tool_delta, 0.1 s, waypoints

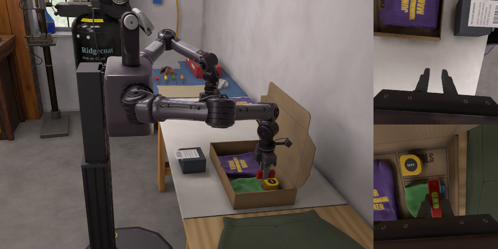R 351 779 1164, 6 100 1, 16 0 -99, 19. L 149 710 1585, 3 99 -13, -99 1 -17, 26. Base. Camera 902, 2 43 90, 100 -4 0

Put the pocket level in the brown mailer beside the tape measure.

R527500509500500505490 L500500500501501500500 B500499500
